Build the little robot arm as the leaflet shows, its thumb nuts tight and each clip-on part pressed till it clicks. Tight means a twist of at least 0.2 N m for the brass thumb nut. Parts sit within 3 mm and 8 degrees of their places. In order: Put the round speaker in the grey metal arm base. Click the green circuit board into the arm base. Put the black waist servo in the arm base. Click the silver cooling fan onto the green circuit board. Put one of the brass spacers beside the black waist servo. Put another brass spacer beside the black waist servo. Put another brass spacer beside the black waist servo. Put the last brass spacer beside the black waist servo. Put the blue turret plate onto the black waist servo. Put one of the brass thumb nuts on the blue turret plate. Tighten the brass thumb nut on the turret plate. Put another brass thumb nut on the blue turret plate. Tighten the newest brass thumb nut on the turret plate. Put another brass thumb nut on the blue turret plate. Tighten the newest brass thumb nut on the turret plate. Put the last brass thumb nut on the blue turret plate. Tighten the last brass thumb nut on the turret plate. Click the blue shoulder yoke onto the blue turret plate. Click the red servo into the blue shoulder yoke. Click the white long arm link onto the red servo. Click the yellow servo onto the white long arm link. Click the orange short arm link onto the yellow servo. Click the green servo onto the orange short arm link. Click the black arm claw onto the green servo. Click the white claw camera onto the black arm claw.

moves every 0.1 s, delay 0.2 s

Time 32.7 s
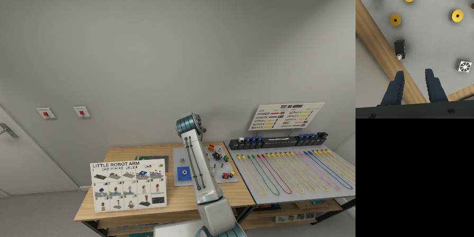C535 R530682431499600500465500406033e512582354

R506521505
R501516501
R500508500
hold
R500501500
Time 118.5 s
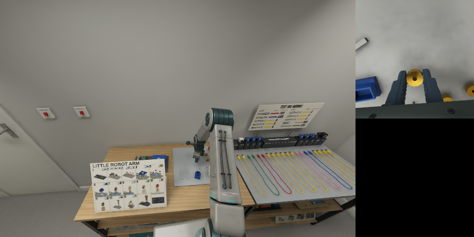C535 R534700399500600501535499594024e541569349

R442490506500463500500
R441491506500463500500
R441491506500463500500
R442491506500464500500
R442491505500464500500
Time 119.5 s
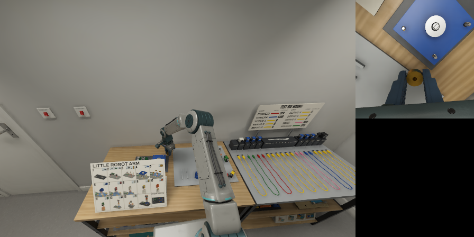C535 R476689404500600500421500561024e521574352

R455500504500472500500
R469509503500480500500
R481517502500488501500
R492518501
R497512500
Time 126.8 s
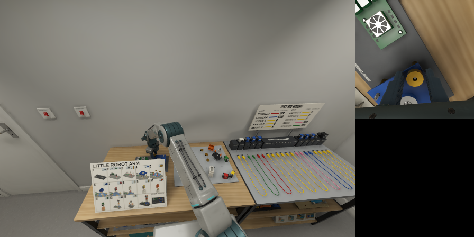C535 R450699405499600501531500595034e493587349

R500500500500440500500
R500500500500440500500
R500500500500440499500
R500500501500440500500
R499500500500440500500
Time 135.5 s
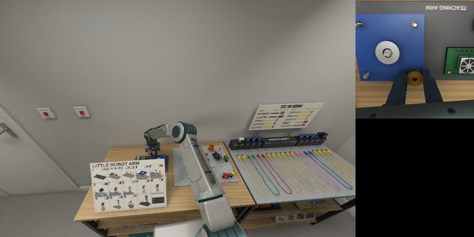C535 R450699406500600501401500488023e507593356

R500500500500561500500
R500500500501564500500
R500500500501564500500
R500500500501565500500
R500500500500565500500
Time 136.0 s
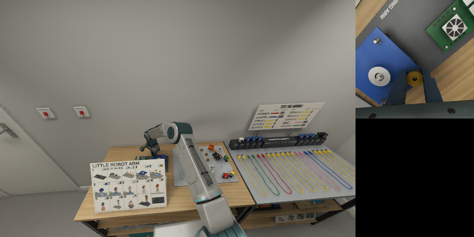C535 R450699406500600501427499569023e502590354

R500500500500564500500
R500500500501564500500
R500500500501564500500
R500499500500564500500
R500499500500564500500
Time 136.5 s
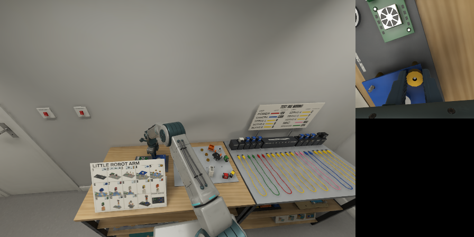C535 R450699406500600500531500595023e494588350

R500499500500564500500
R500499500500565500500
R500499500501565500500
R500499500501564500500
R500499500500564500500
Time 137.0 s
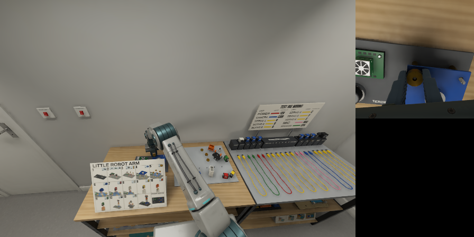C535 R450699406499600500599501512023e486587345

R500499500500564500500
R500499500500564500500
R500499500500564500500
R500499500500564500500
R500499500500564500500
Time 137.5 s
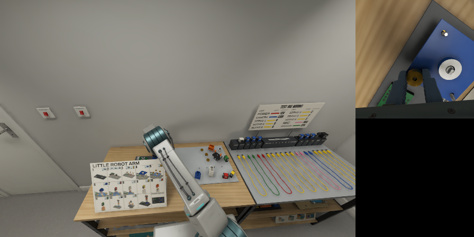C535 R450699405499600500554501416023e478588340

R500498500500564500500
R500498500500560500500
R500498500500540499500
hold
hold
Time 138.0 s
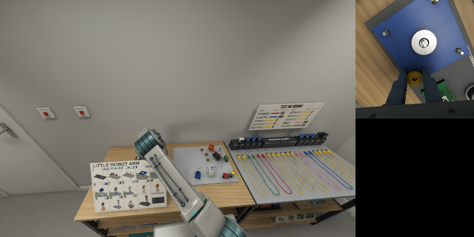C535 R450699405499600501452500412023e471591335

hold
R500498501501500500511
hold
hold
hold
R501501499499487500500
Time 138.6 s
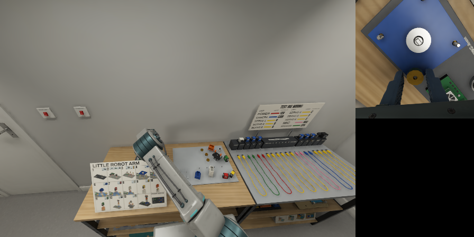C535 R450698406499600501446500416034e470592334

R501501499499465500500
R500500500500447500500
R500500500500440500500
R500500499500439500500
R501500500500440500500
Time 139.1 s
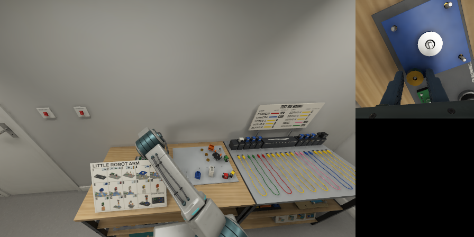C535 R450699406499600501485501401034e473590336

R501500500500440500500
R500500500500440500500
R500500500500440500500
R500499500500440500500
R500500500499440499500e511500507
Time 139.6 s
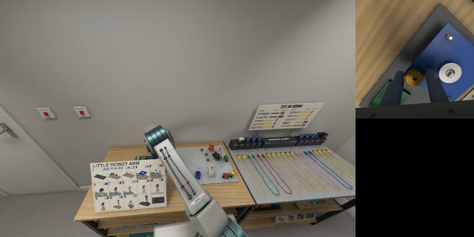C535 R450699406499600501579501438034e480587341

R500500500499440499500
R500500499500439500500
R501500500500439500500
R500500500500440500500
R499500500499440500500
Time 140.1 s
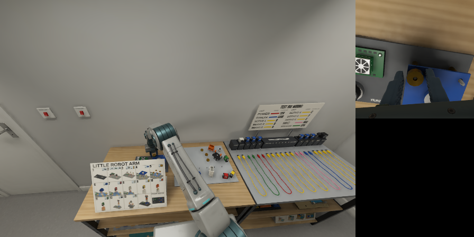C535 R450699406500600500592500538034e487587345

R500500500499440500500
R501500500500440500500
R500500500500440500500
R500500499500440500500
R500500500500440500500
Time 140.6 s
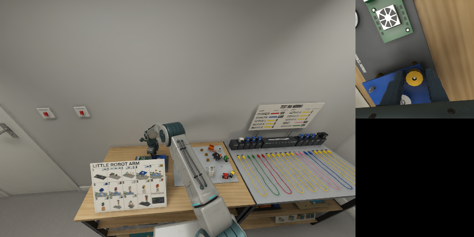C535 R450699406500600500512500599034e494588350

R500500500500440500500
R500500500500439500500
R500500500500439500500
R500500499500440500500
R500500500500440500500
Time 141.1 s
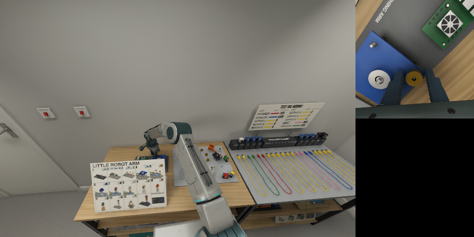C535 R450699406500600501419499559034e502590354

R500500500500453500500
R500500500500475500500
R500500500
hold
hold
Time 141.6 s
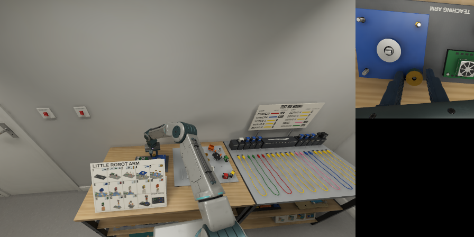C535 R450699406499600501402500478034e507593356

R500500500500500500466
hold
hold
hold
R499500500500514500500
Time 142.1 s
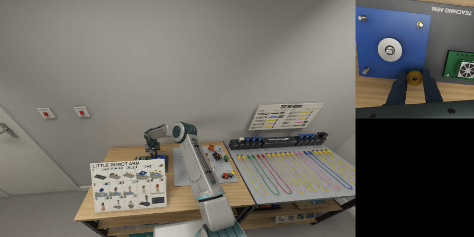C535 R450699406500600501403500478023e507593357

R500500500500538500500
R500500500500556501500
R500500500500563501500
R500500500500564500500
R500500500500564500500
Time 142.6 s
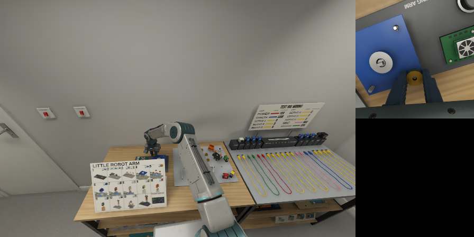C535 R450699406500600501405499532023e505592355

R500500500500564500500
R500500500500564500500
R500499500501565500500
R500499500501565500500
R500499500500564500500
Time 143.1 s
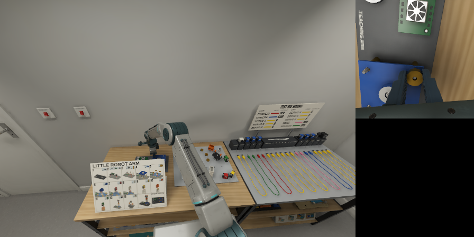C535 R450699406499600500488500599023e497589351

R500499500500564500500
R500499500500564500500
R500499500500564500500
R500499500500564500500
R500499500500564500500
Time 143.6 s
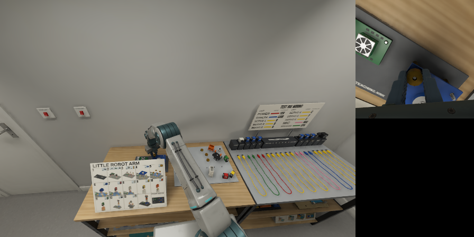C535 R450699405499600500584501554023e489587347

R500499500500564500500
R500499500500564500500
R500499500500565500500
R500499500500565500500
R500499500500564499500
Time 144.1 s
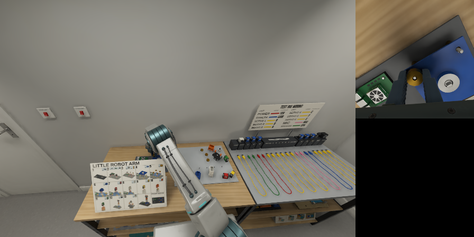C535 R450699405499600500585501447023e481588342

R501498500500564499500
R501498500500564500500
R501498500500564500500
R501498500500551500500
R500498500500527500500
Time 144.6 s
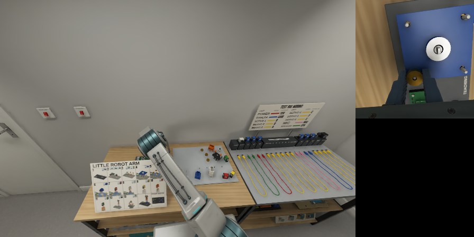C535 R450699405499600500489500401023e474590337

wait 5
R500496500
hold
hold
R500496500500500499511
hold
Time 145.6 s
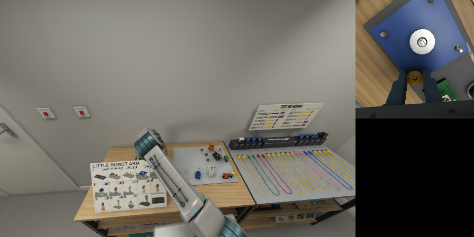C535 R450699405499600501456500410023e471591335

hold
R501501499500500500500
R501502499500487500500
R501501499500465500500
R501500500500447500500
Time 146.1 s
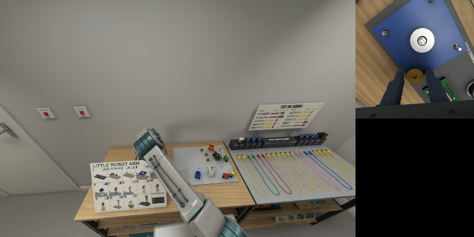C535 R450698406499600501456500410034e470591334

R500500500500440500500
R500500500499439500500
R500500500499438500500
R501500500500439500500
R500500499500439500500
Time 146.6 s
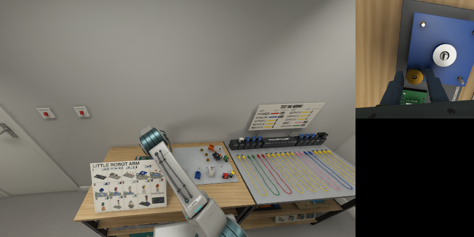C535 R450698405499600501537501407034e476588338

R500500499500439500500
R500500500500439500500
R500500500500439500500
R500499500500439500500
R500499500500439500500
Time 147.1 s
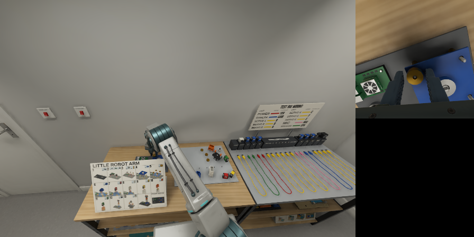C535 R450698405499600501599501488034e484587343

R500500500499439499500
R500500500499439499500
R500500500500439500500
R501500500500439500500
R500500500500439500500
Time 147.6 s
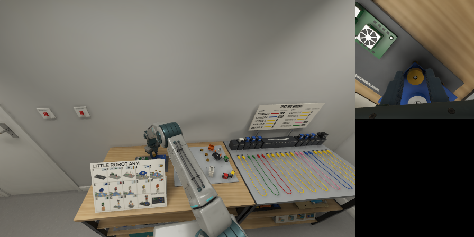C535 R450698405500600500558500582034e491587348

R499500500500439500500
R500500500500439500500
R501500499500439500500
R500500500500439500500
R500500500500452500500
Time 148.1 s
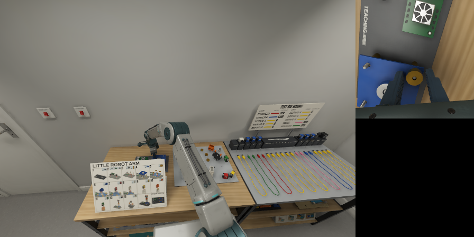C535 R450698406500600501456499590034e499589352

R500500500500475500500
hold
R499500500500499500500
hold
hold
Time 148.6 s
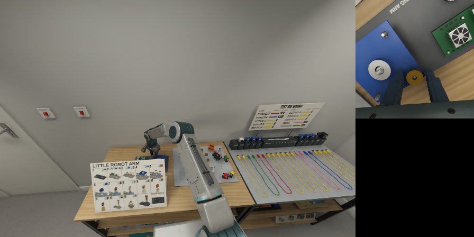C535 R450698406499600501410499545034e504591355

hold
hold
R500501500
hold
R500501499
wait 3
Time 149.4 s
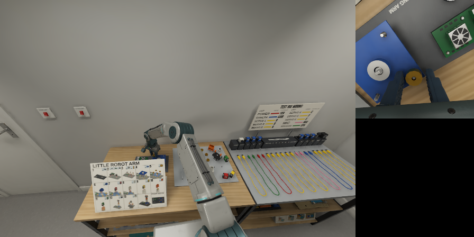C535 R450699405499600501410499544034e504591355

R501500500500500500466
hold
R500500501
hold
R500500501500513500500
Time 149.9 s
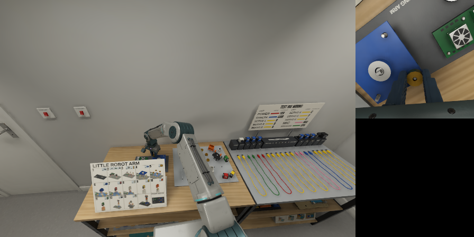C535 R450699405500600501410499544023e504591355

R500500501500535500500
R500500501500552500500
R500500500500558500500
R500500500500559500500
R501500500500559500500
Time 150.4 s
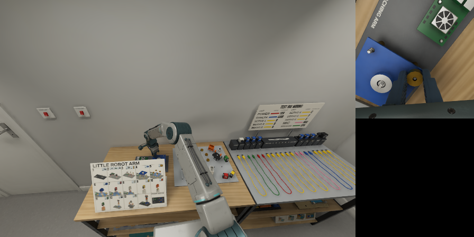C535 R450699406500600501443499582023e501590353

R501500500500559500500
R501500500500559500500
R501500499501559500500
R501500499500559500500
R501500499500559500500
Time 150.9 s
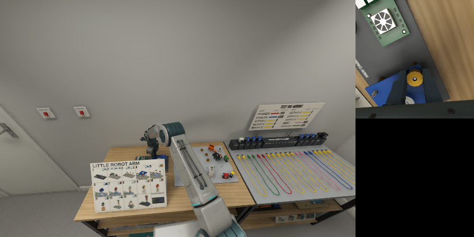C535 R450699406499600500542500591023e494588349

R501500499500559499500
R501499499500559500500
R501499498500559500500
R500499498500559500500
R500499498500559500500
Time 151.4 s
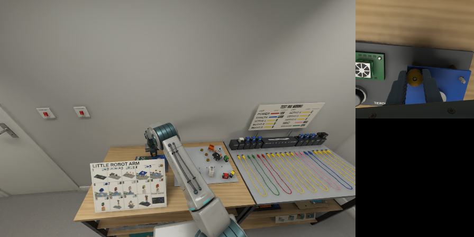C535 R450699406499600501599501510023e486587345

R500499499500559500500
R500499499500559500500
R500499499500559500500
R499499499500559500500
R499499499500560500500
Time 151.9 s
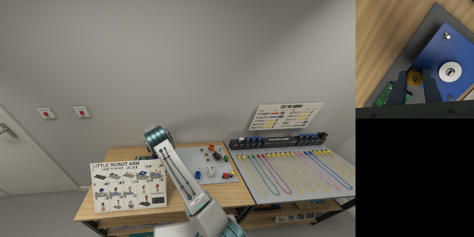C535 R450699406499600501560501420023e479588340

R499499500500560500500
R500499500501548500500
R501499500501526500500
R501499500500509500500
hold
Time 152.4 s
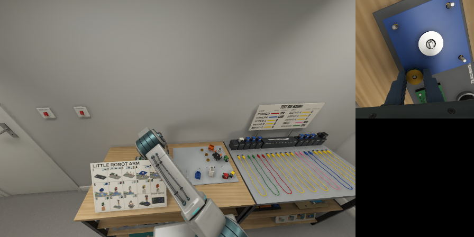C535 R450699406499600501473501404025e472591336

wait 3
R501499500
hold
hold
R501499500500500500510
R501499500500500500509
hold
hold
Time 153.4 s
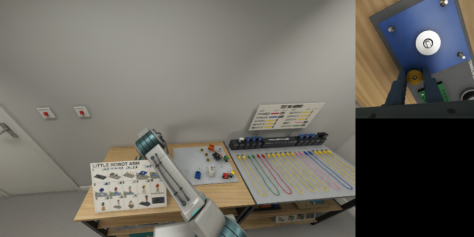C535 R450699406499600501470500405030e472591336

R500495500e497498496
R500486500
R505476501500496500500
R514470503500491500500
R528473506500484500504
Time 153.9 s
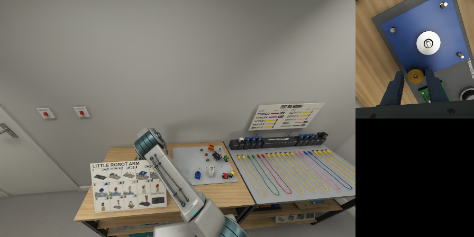C535 R450696406499600501470500405034e471590335

R541484509500475500500
R551495511499469500500
R555499513499466500500
R556500513499466500500
R555500513500466500500
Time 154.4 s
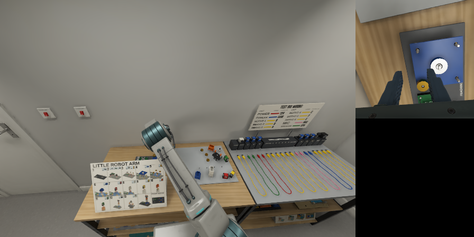C535 R465687409499600501503501400038e481579338

R556501513500466500500
R556501512500466500500
R555501513500465500500
R555500513500465500500
R555501513500466500500
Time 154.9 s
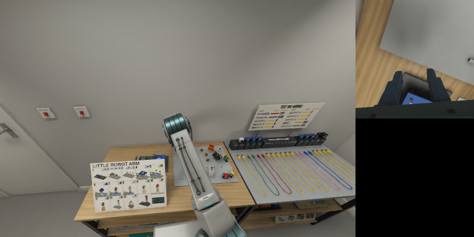C535 R494687416499600500559501419038e500575346

R555500513500466500500
R555501513500466500500
R556501513500466500500
R556501513500466500500
R555501513500466500500
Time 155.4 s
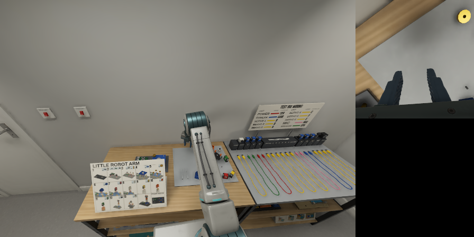C535 R521687424500600500594501467038e521576353

R550504512500468500500
R543510510500473500500
R530517507500481500500
R516521504500490500500
R506520502501496500500
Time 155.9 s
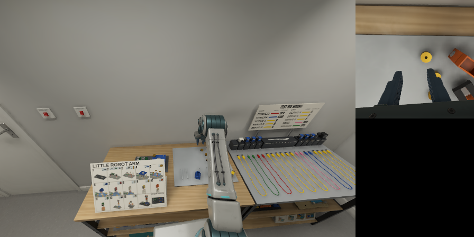C535 R547689430500600500598500522038e541583356

R501515500
R500508500
R500504500500500500500
hold
hold
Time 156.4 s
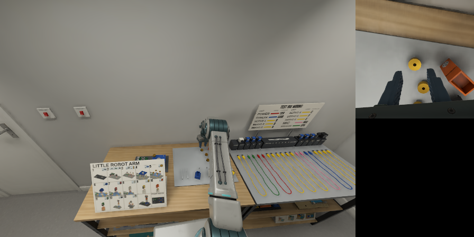C535 R552697431499600501595500531038e545589358

hold
R499509500
R499519500
R499526500
R500526500
R500520500
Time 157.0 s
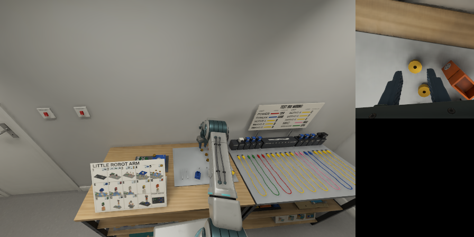C535 R552701431499600501595500531038e545592359

R500513500
R500506500
hold
hold
R500499500500500500462
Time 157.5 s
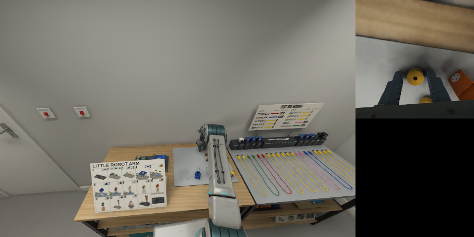C535 R552710431499600501595500531038e545599361

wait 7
R500500500
hold
hold
R499491499
R497481498500498500500
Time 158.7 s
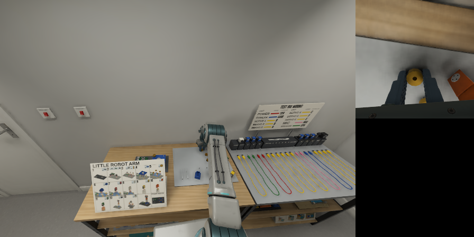C535 R552710431499600501595500531025e545599361

R488471495500491500500
R477469491500482500500
R463475485500471500500
R454484480499463500500
R448491477499459500500
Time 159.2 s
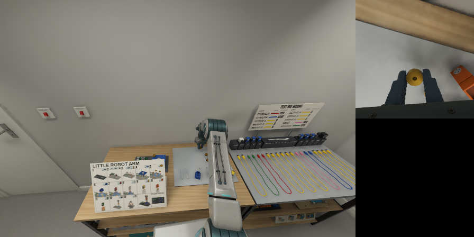C535 R545699429499600501588500547025e543589358

R447492478499458500500
R447492477500458500500
R447492477500458500500
R447492477500458500500
R447492478499458500500
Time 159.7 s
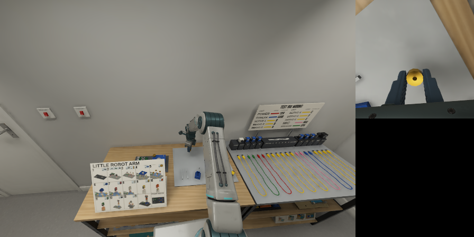C535 R519694417500600501535499594025e535577354

R448493478499458500500
R447493478500458500500
R447492477500458500500
R447492477500458500500
R448492478500459501500
